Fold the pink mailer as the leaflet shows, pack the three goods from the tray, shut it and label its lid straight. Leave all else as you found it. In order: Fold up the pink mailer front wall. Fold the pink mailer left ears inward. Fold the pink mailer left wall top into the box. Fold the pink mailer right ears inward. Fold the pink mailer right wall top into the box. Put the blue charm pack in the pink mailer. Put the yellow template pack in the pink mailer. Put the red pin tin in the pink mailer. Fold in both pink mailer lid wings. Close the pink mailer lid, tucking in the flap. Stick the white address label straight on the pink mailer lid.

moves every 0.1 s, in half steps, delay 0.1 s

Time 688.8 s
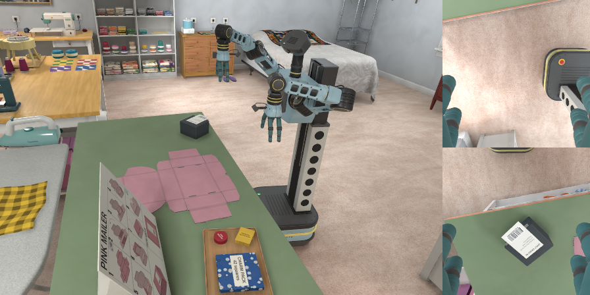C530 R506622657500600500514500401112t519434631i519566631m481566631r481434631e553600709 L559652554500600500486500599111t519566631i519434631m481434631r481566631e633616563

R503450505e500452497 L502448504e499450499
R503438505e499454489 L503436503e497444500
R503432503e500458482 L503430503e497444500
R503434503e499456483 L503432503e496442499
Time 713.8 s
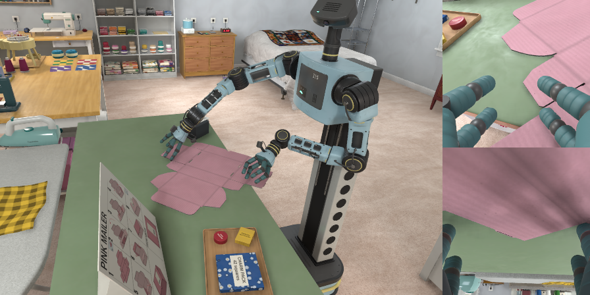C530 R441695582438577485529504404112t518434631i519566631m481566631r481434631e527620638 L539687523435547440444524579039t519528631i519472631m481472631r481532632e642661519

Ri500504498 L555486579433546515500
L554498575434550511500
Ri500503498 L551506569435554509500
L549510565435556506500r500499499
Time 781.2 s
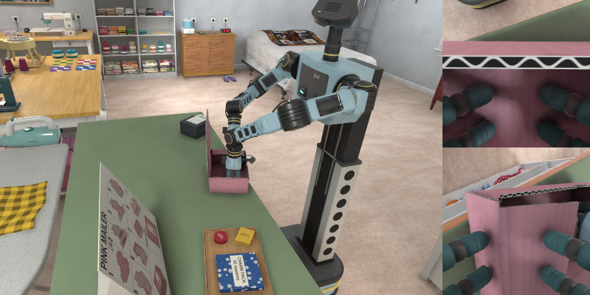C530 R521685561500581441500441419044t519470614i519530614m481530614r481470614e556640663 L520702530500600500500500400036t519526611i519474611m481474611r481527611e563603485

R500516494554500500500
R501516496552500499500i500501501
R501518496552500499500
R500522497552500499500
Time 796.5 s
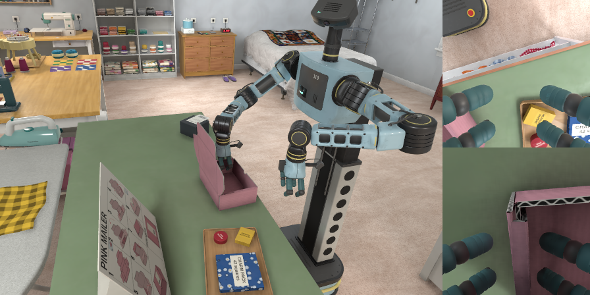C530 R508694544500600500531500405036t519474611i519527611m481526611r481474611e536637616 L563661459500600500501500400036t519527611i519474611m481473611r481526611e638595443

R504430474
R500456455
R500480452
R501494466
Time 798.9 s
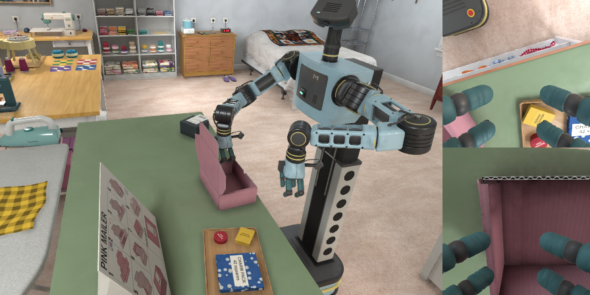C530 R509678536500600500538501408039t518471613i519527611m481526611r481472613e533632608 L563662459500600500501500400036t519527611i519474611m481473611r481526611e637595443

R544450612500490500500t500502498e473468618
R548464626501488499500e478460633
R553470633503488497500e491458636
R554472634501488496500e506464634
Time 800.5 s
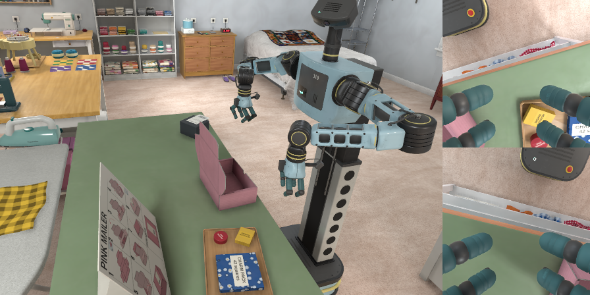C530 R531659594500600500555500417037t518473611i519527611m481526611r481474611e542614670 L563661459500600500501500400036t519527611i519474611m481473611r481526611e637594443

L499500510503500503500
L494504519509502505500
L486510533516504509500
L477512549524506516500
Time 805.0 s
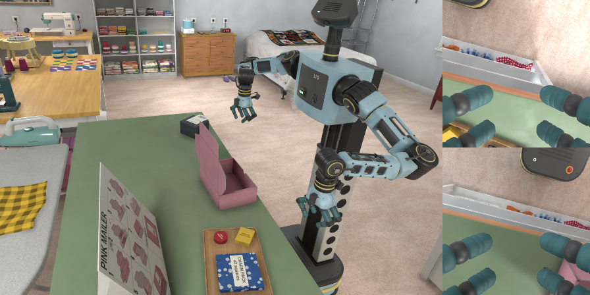C530 R532659594500600500555500417037t518473611i519527611m481526611r481474611e542614669 L582674439500600500554500416036t519527611i519474611m481473611r481526611e656625457

B500510489
B501521478
B502533466
L502504491 B503543456
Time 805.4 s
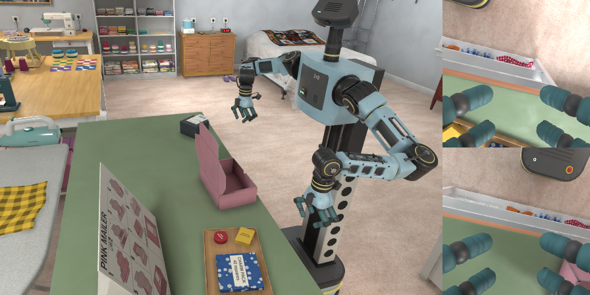C530 R533659594500600499552499415037t518473611i519527611m481526611r481474611e547614668 L579673438500600500552500414036t519527611i519474611m481473611r481526611e654625452

B504550449
R501498496 B505555444
B505557441
B505558440
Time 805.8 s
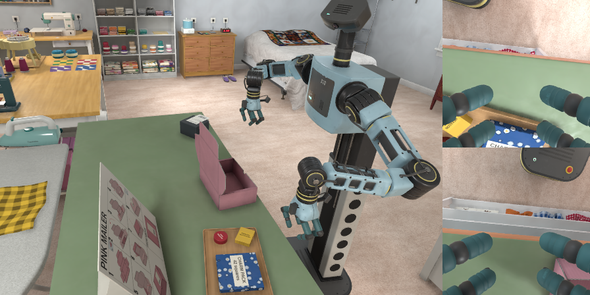C530 R542659586500600500539500408037t518473611i519527611m481526611r481474611e566614658 L563674424500600500538500408036t519527611i519474611m481473611r481526611e639625429

B505556442
B505551446
B504544453
B503536462
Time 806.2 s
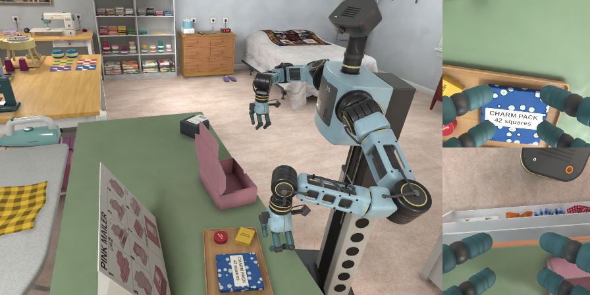C530 R550659576500600500522500403037t518473611i519527611m481526611r481474611e586614643 L543674413500600500521500402036t519527611i519474611m481473611r481526611e618625404

B502527473
B501516484
hold
hold
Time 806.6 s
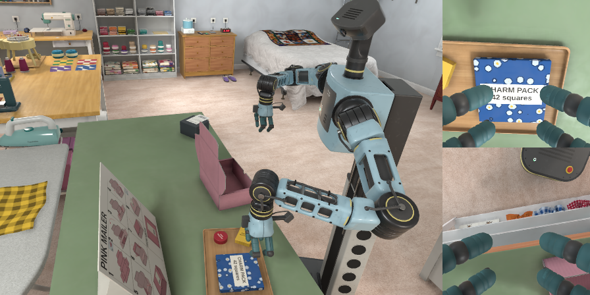C530 R553659570500600500514500401037t518473611i519527611m481526611r481474611e596614634 L531674409500600500513500401036t519527611i519474611m481473611r481526611e606625393

hold
hold
hold
hold
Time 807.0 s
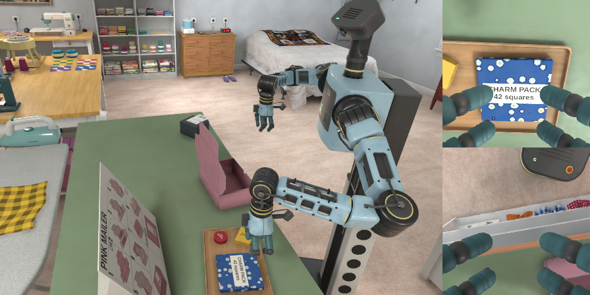C530 R554659571500600500514500401037t518473611i519527611m481526611r481474611e596614634 L532673410500600500513500401036t519527611i519474611m481473611r481526611e607625394

Lt500506505i500494505m500494505r500506505
Lt500524513i500474514m500474514r500526514
Lt500543512i500449510m500449510r500551510
Lt500555498i500445500m500445500r500555500
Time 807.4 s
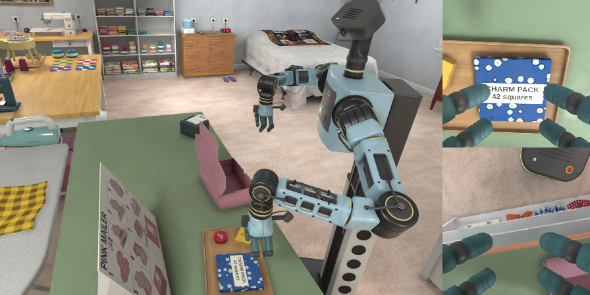C530 R554659571500600500514500401037t518473611i519527611m481526611r481474611e596614634 L532674409500600500513500401052t519535617i519466617m481466617r481534617e607625394

Lt500544490i500456490m500456490r500545490
hold
Lt500510493i500487491m500489492r500512492
Li500494495m500496496
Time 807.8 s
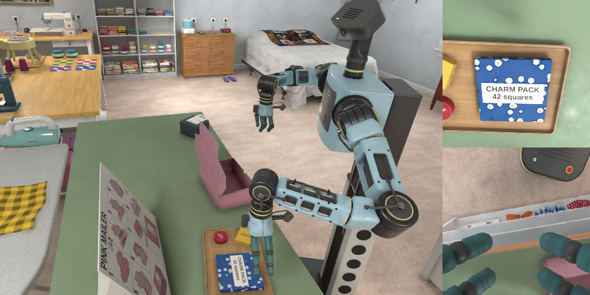C530 R554659571500600500514500401037t518473611i519527611m481526611r481474611e596614634 L532674409500600500513500401111t519592615i519412617m481410616r481590616e607625394

L501500501t500497502i500504502m500502501r500497501
L492516500t500487508i500513508m500513508r500487508
L479536500t500487508i500513508m500513508
L469552499500502500500t500487508i500505503m500512508r500487508
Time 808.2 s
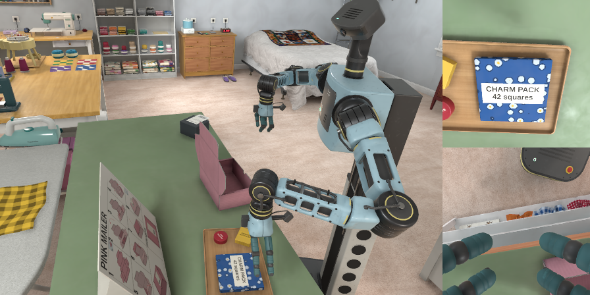C530 R554659571500600500514500401037t518473611i519527611m481526611r481474611e596614634 L531674409500600500513500401111t519589617i519414619m481411617r481590616e606625394

L463562499t500495503i500504502m500505503r500495503
L462564498t500496503i500503502m500504502r500495503
L463562499499502501500t500499501i500504502m500504502r500497502
L472556499t500495503i500509505m500510505r500491505
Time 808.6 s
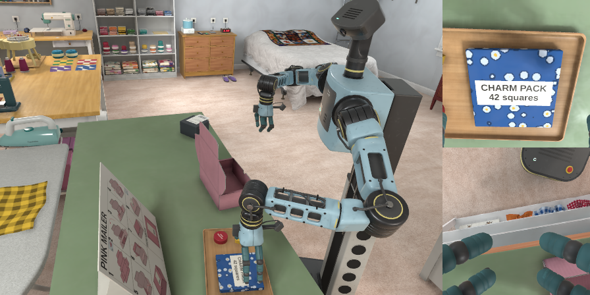C530 R553659571500600500514500401037t518473611i519527611m481526611r481474611e596614634 L526684409501600500512500401111t519578624i519422623m481422624r481579623e600624393

L482546502t500498501i500502501m500502501r500498501
L492538500t500501500i500499500m500498499
L496534502t500502499
L499530501
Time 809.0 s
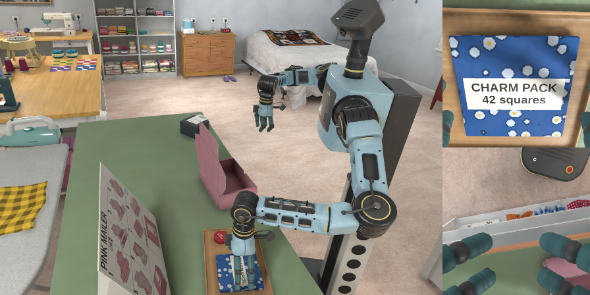C530 R554659571500600500514500401037t518473611i519527611m481526611r481474611e596614634 L522692409501600500511500401111t519575625i519426626m481426626r481575625e596627395

L501528501r500501500
L501520501
hold
hold
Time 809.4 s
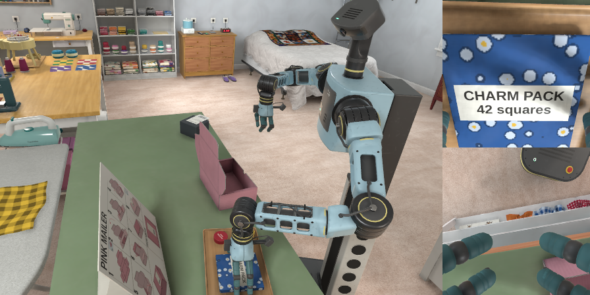C530 R554659571500600500514500401037t518473611i519527611m481526611r481474611e596614634 L521697409500600500511500401111t519577625i519424625m481424625r481577625e595629396

hold
hold
Lt500494504i500506504m500504503r500494504
hold
Lt500494504m500504503r500494504
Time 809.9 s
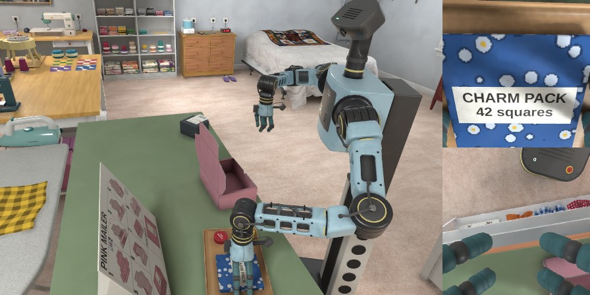C530 R554659571500600500514500401037t518473611i519527611m481526611r481474611e596614634 L521698409500600500511500401111t519574627i519426627m481425626r481574627e595629396

Lt500499501i500501500m500505503r500494504
Lt500496502i500506503m500504502r500495502
Lt500492503i500512505m500509504r500490504
L503500500t500488504i500518506m500515505r500484505
Li500519506m500516505r500483505
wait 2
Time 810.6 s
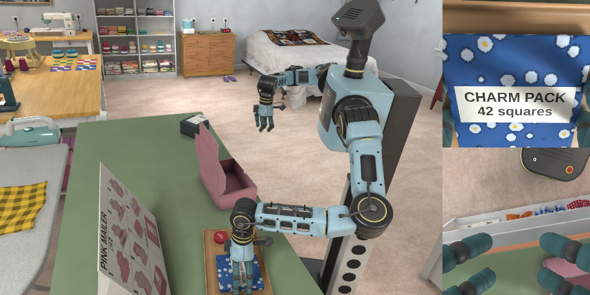C530 R554659571500600500514500401037t518473611i519527611m481526611r481474611e596614634 L521697409500600500511500401111t519569629i519430629m481430628r481569629e595629396

hold
L504476501
L507448507
L520416529500498500500
L538398553500496500500
L554400581500494500500
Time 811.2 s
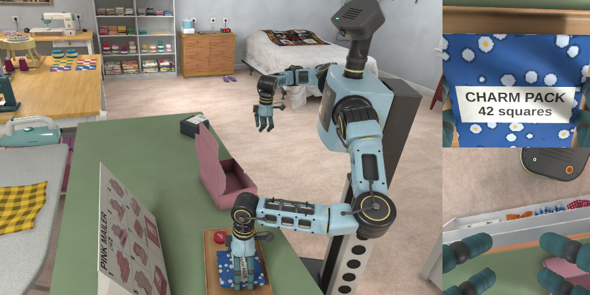C530 R553659571500600500514500401037t518473611i519527611m481526611r481474611e596614634 L522691410500600500512500401111t519569629i519430629m481430628r481569629e597626394

L565412601500492500500
L572432618501492499500
L575450629501490499500
L575462635501490499500
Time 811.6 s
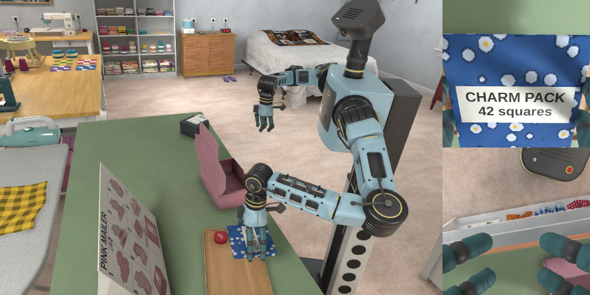C530 R554659571500600500514500401037t518473611i519527611m481526611r481474611e596614634 L531677425499600499516500401111t519568629i519431629m481431628r481568629e601624393

L569468639501490499500e459498501
L555472643503490500500e427504513
L535478647503488500500e398524533
L504486648504488498500e377550562
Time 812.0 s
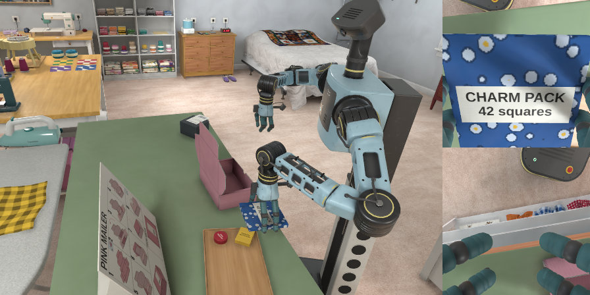C530 R554659571500600500514500401037t518473611i519527611m481526611r481474611e596614634 L542671447500600499521499402111t519568629i519431629m481431628r481568629e595624394

L476492650501488499500e360556587
L454496650501490499500e354540603
L442498649500492500500e356514607
L434500645501492501500e363488608
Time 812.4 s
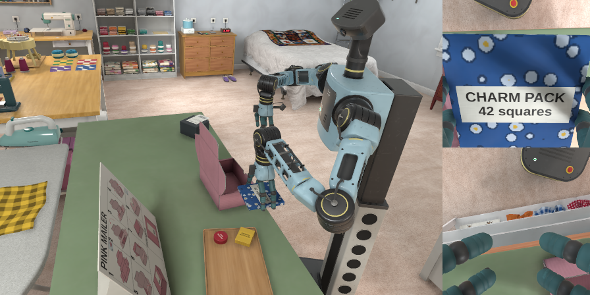C530 R553659571500600500514500401037t518473611i519527611m481526611r481474611e596614634 L540670470501600500528500404111t519568629i519431629m481431629r481568629e575633405

L430504641500492503500e374472608
L422508635500492503500e394474615
L415512631500492503500
L409516625503492503500
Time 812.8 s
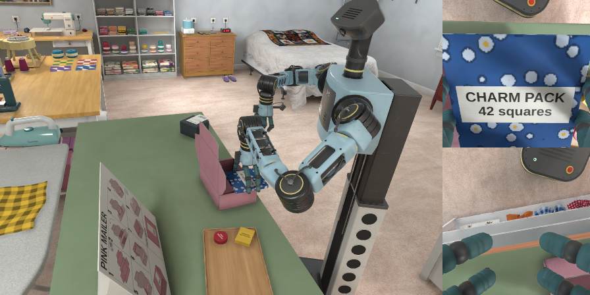C530 R554659571500600500514500401037t518473611i519527611m481526611r481474611e596614634 L528671493501600499533499406111t519568629i519431629m481431629r481568629e554631423

L410518615503492503500
L434514583
hold
hold
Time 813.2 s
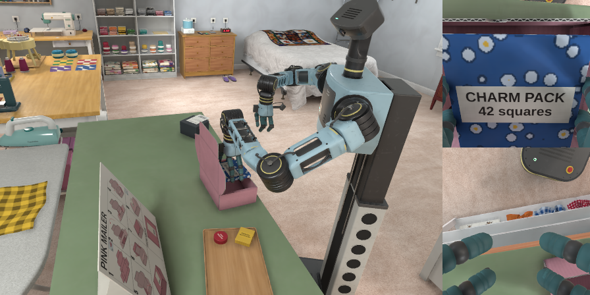C530 R553659571500600500514500401037t518473611i519527611m481526611r481474611e596614634 L514674512502600500537499407111t519568629i519431629m481431629r481568629e545630443

hold
L500498500
hold
hold
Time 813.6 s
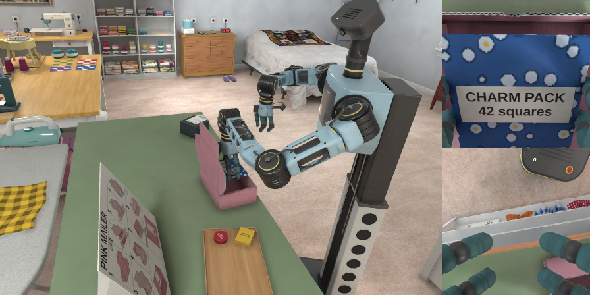C530 R554659571500600500514500401037t518473611i519527611m481526611r481474611e596614634 L513674514500600500537500407111t519568629i519431629m481431629r481568629e545629445

L501526499
L503552494500498500500
L503578494
L503586494
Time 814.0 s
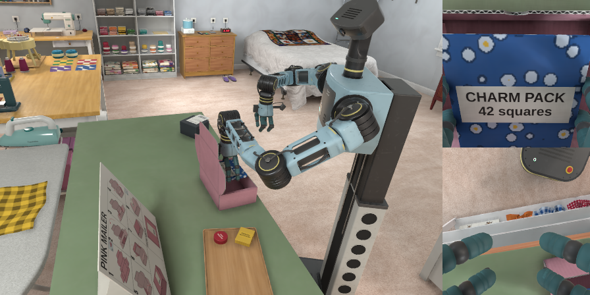C530 R554659571500600500514500401037t518473611i519527611m481526611r481474611e596614634 L512678514500600500537500407111t519568629i519431629m481431629r481568629e545631445

L503586497
L503576497
L503562500t500491503i500517505r500487504
L501544499
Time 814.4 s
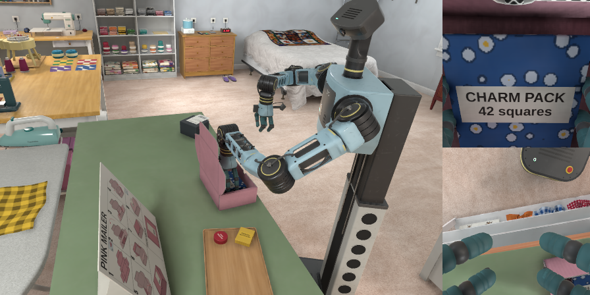C530 R554659571500600500514500401037t518473611i519527611m481526611r481474611e596614634 L512692514501600500538500408111t519568629i519431629m481431629r481568629e548635446

L503526497
hold
hold
hold
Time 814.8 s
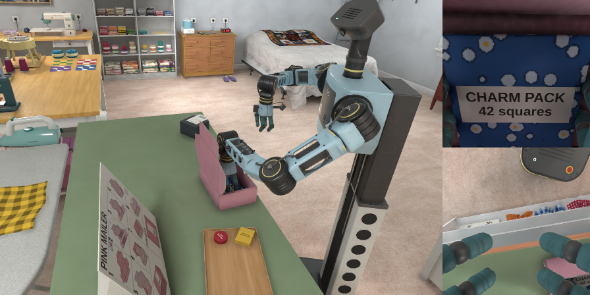C530 R554659571500600500514500401037t518473611i519527611m481526611r481474611e596614634 L512698514501600500538500408111t519568629i519431629m481431629r481568629e549636446

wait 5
Lt500496501i500508503m500506502r500493502
L501500499t500501500i500499500m500499500r500501500
Lt500502499i500498499m500498499r500502499
Lt500504498i500496498m500496498r500504498
Lt500507496i500494496m500493496r500506496
Lt500507495i500493495m500492495r500507495
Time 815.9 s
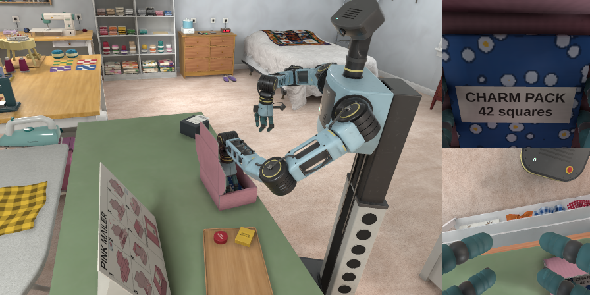C530 R554659571500600500514500401037t518473611i519527611m481526611r481474611e596614634 L512698514500600500538500408111t519572628i519428627m481428627r481572628e549637446

Lt500505497i500496497m500496498r500505497
Lm500498499
L503488497i500499500
L503470497
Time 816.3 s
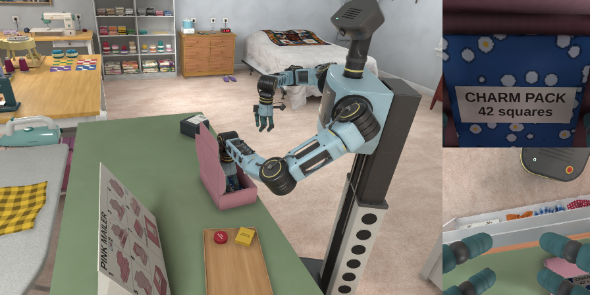C530 R554659571500600500514500401037t518473611i519527611m481526611r481474611e596614634 L512698514500600500538500408111t519578624i519423624m481422624r481578624e549637446

L504442498
L508412500
L513386504
L517372505e473460497
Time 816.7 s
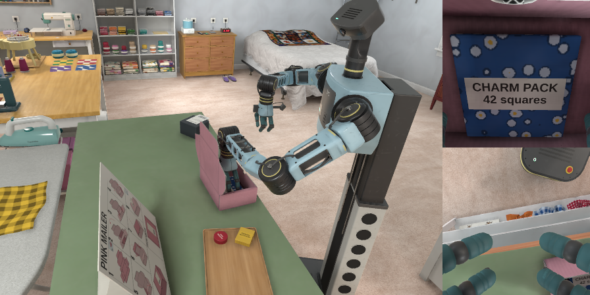C530 R554659571500600500514500401037t518473611i519527611m481526611r481474611e596614634 L513688514500600501538500408111t519578624i519422624m481422624r481578624e547634445

L517390505
L511428502
hold
hold
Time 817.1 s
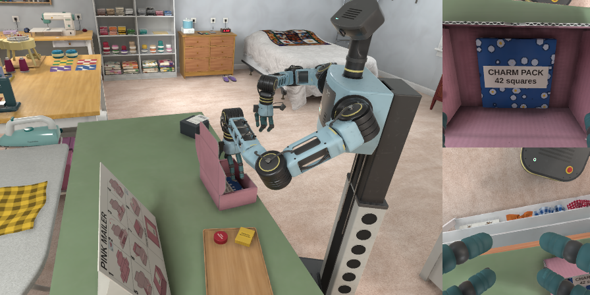C530 R554659571500600500514500401037t518473611i519527611m481526611r481474611e596614634 L515673514500600501538501408111t519578624i519422624m481422624r481578624e545630444

hold
hold
L526498456500508500500t500493504i500508504m500507504r500494504
L549496412500516500500t500487507i500514507m500513507r500488507
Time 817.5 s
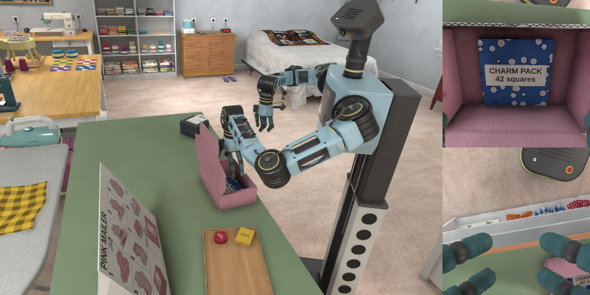C530 R554659571500600500514500401037t518473611i519527611m481526611r481474611e596614634 L515671514500600500538500408111t519578624i519422624m481422624r481578624e544629445

L568494376500524500500t500487506r500488506
L577494363500526500500t500489504i500510504m500511504r500488504
L580494360499528499500t500489501i500510502m500510502r500489502
L580494360499528499500t500490501i500510501m500511501r500489501
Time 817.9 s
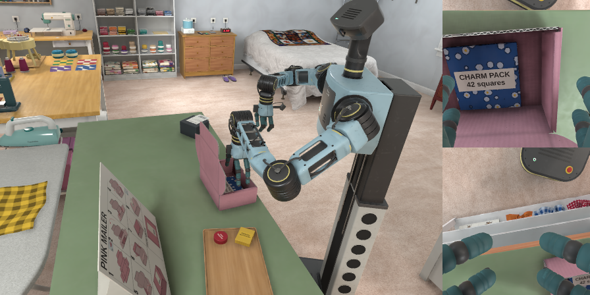C530 R554659571500600500514500401037t518473611i519527611m481526611r481474611e596614634 L524671499499600501528501404111t519564631i519434630m481434630r481566630e550629428

L579494361499528499500t500496501i500508502m500507502r500493502
L579494361499528499500t500497500i500503500m500503500r500497500
L573496359497532497500t500497499i500504499m500503499r500497499
L561502356497536497500i500502499r500498499
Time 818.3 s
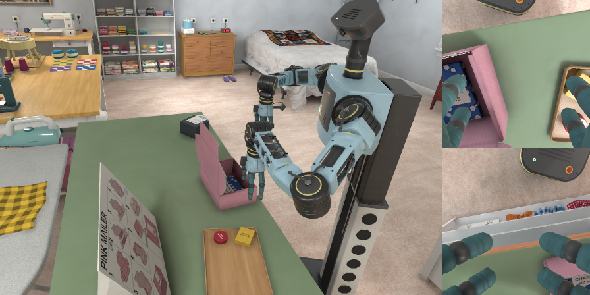C530 R554659571500600500514500401037t518473611i519527611m481526611r481474611e596614634 L537670474499600501511501401095t519555632i519444632m481444632r481556632e569618400

L529514357499542499500t500501500i500499500m500499500r500501500
L491528366499550499500t500500501i500501500m500501500r500499500
L450544394499556499500t500499500
L425552425497558500500t500499500m500502500
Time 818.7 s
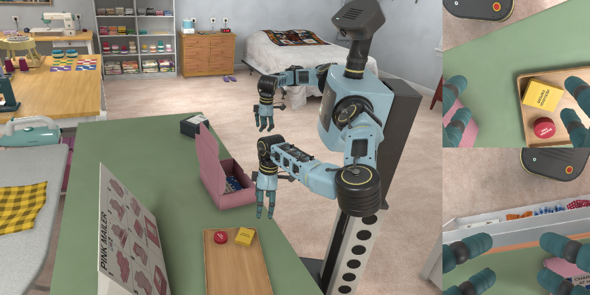C530 R554659571500600500514500401037t518473611i519527611m481526611r481474611e596614634 L541673452500600501487501401092t519554631i519445631m481445631r481555631e584602389

L434542457499544501500
hold
L487508494499510501500
hold
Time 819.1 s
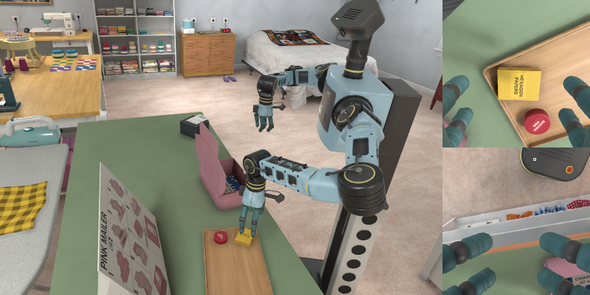C530 R553659571500600500514500401037t518473611i519527611m481526611r481474611e596614634 L532679444501600501465501406090t519553631i519447631m481446631r481553631e583605390

hold
hold
L490530502t500496500i500505500m500505500r500496500
L482558502
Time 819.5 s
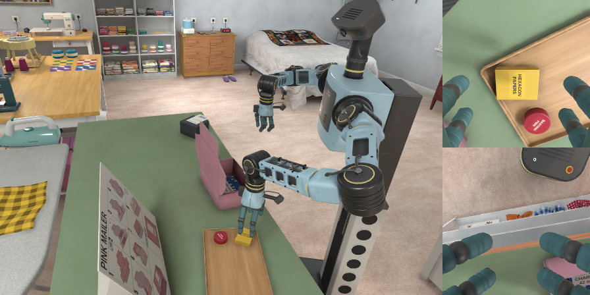C530 R554659571500600500514500401037t518473611i519527611m481526611r481474611e596614634 L532679444500600500464500407090t519553631i519447631m481446631r481553631e583605390

L482574502t500496500m500505500r500496500
L487568502t500499500i500501500m500501500r500499500
L493556502t500496500i500506500m500506500r500493500
L499542499t500497500i500502500m500502500r500497500
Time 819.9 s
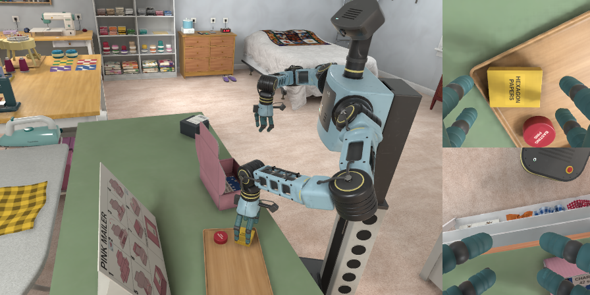C530 R553659571500600500514500401037t518473611i519527611m481526611r481474611e596614634 L528690444501600500464500407081t519549631i519451631m481451631r481550631e579612393

L500528494t500496500i500506500m500506500r500494500
L496514486t500499500i500499500m500499500r500501500
L493504481t500501500i500499500m500499500r500501500
L492500476t500501500
